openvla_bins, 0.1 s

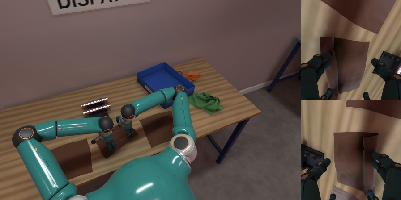R -159 172 1100, -21 49 84, 63 73 -27, 101, tips 0 -59 145, 12 59 146, -12 58 146. L -254 228 1041, -21 49 84, -63 -73 27, 100, tips 0 59 145, 12 -58 146, -12 -58 146. Base. Camera 977, 1 -69 -72

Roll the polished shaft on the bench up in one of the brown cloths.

127 127 128 127 128 127 203 128 128 128 128 128 128 128 128 128 127 127 128 127 128 128 201 128 128 128 128 128 128 128 128 128 128 128 128
